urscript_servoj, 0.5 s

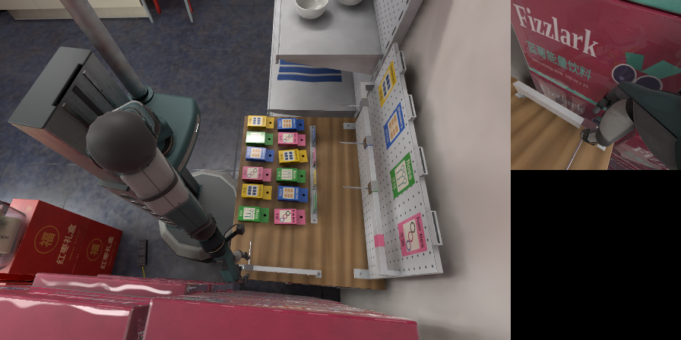R joints 43 38 137 -33 44, 404 -277 93, 39 20 -90, 22 -97 -12, 24, tips 16 20 124, 15 73 125, 7 44 74. Torso joints 650. Base. Camera 508 -317 981, -16 38 -91, 97 22 -7
servoj([0.7561, 0.6675, 2.3830, -0.5674, 0.7669])
rq_move(192)
set_thumb([0.016, 0.020, 0.124])
set_index([0.015, 0.073, 0.125])
set_middle([0.007, 0.044, 0.074])
set_torso([0.650])
set_base([0.000, 0.000, 0.0000])

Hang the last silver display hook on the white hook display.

servoj([0.7606, 0.7365, 2.3600, -0.6142, 0.7614])
rq_move(210)
set_thumb([0.015, 0.025, 0.124])
set_index([0.015, 0.069, 0.125])
set_base([0.000, 0.000, -0.0001])
